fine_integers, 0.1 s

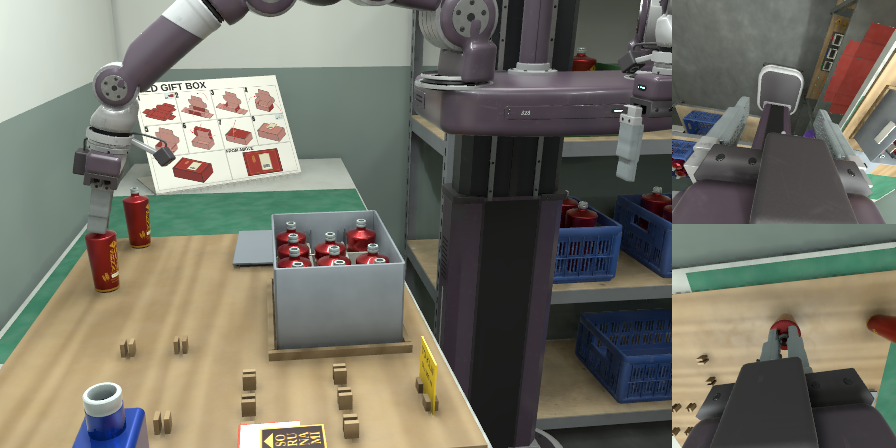R 109 -782 948, 2 -24 -97, -100 -8 0, 15. L 350 13 1072, 0 0 -100, 0 -100 0, 94. Base. Camera 1105 -514 1277, -94 11 -33, 12 99 0
10938,-78199,94783,21810,-20104,2621,1467,35037,1266,107180,-31397,-4,-12,9400,0,0,0

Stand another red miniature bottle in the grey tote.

11020,-78186,95538,21802,-20097,2638,0,35046,1250,107177,-31394,-4,1,9400,-19,-1,0
